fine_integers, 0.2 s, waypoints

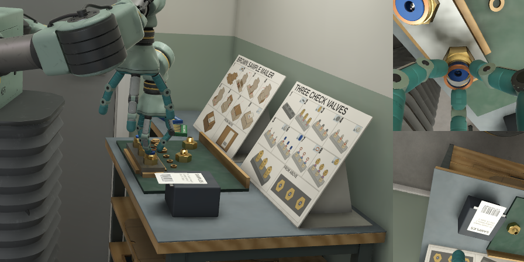R 403 -135 256, 0 0 -100, 0 100 0, 142, tips 0 -82 147, 71 41 147, -71 41 147. L 422 253 80, 0 0 -100, 97 23 0, 27, tips 0 22 146, 19 -10 147, -19 -11 146. Base. Camera 502 -1451 572, 2 97 -25, 100 0 7
40332,-13515,25626,-49,-31384,3,14210,0,-8183,14668,7070,4080,14674,-7069,4080,14675,42200,25260,8003,-19457,-24652,35,2704,0,2152,14642,1860,-1037,14658,-1900,-1059,14585,0,0,0

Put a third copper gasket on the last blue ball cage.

40326,-13507,25629,-47,-31394,7,14210,0,-8180,14669,7068,4079,14675,-7067,4079,14675,42195,25291,7357,-19459,-24655,36,1241,0,1582,14417,943,-577,14262,-1112,-650,14226,-17,-7,-3
